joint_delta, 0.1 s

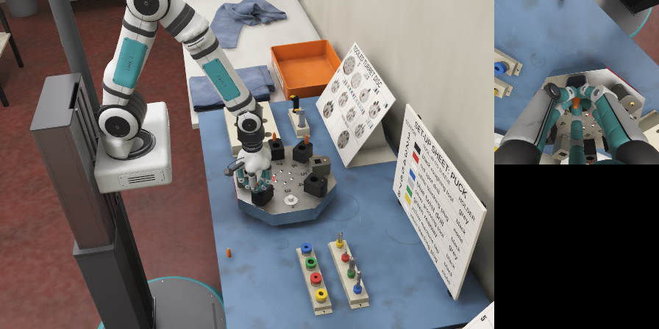R joints 11 17 138 -1 24 -81, 406 -67 152, 2 -1 -100, 31 95 -1, 7, tips 0 -11 146, 10 -3 146, 6 9 146, -7 10 146, -12 -4 146. Torso joints 818. Base. Camera 278 -1206 1192, 7 77 -64, 99 -14 -6

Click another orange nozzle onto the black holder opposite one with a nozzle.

R500509499499491501493t500512493i481505487m489484488r511484488l518508488
